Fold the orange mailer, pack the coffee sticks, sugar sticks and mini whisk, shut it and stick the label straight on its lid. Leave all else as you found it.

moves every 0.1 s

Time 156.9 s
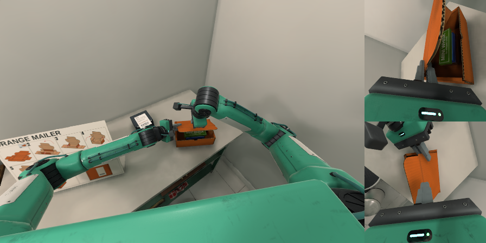C549 R514612347491592538491461592000e603608318 L500637361566540564504583444006e382613283 E491549

R485511491494505492500e481479521
R496511493e498489507
R500505496499500500500e502497501
Re500499500
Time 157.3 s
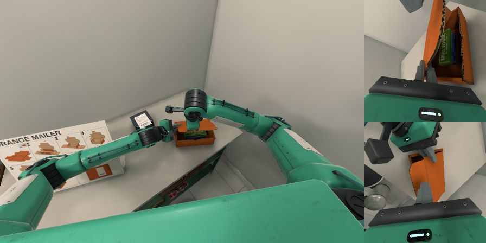C549 R512616345497594535492465593000e598602324 L500637361566540564504583444006e381613283 E491549

hold
hold
hold
hold
R502500499
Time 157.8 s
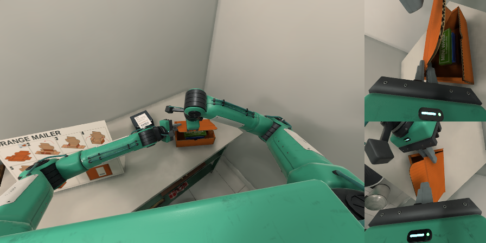C549 R512616345497594534492466594000e598602324 L500637361566540564504583444006e382613283 E491549

hold
hold
hold
R500508494e504497499
